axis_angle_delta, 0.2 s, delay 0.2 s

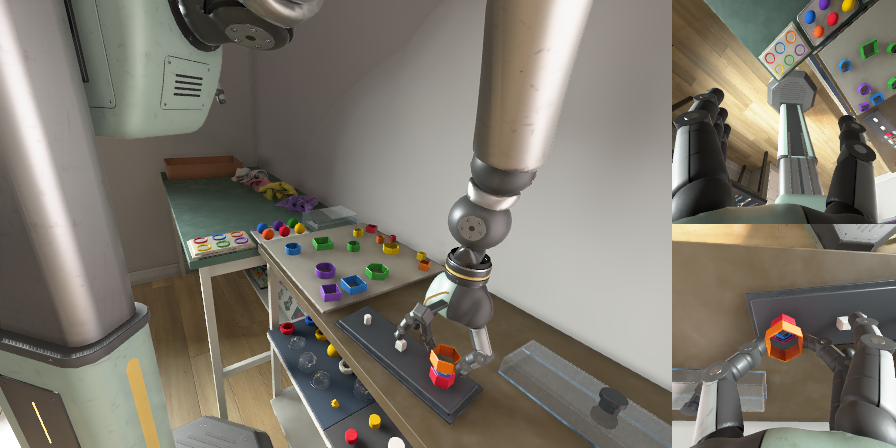R 44 -564 67, 1 1 -100, 61 79 1, 36, tips 0 -27 145, 23 78 145, 0 26 147, -23 78 145. L 394 115 441, 0 0 -100, 0 -100 0, 126, tips 0 76 145, 23 -74 147, 0 -74 147, -23 -74 147. Camera -372 -467 435, 91 21 -36, 24 -97 4

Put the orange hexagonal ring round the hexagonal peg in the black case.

right position: 0.0 0.0 -1.9; gripper: 2.1; thumb: 0.0 0.9 -0.2; index: 0.0 0.1 0.0; middle: 0.0 -1.4 -0.4; ring: 0.0 0.0 0.0
left position: 0.0 0.0 0.0; rotation: -0.56 -0.04 0.83 0.1
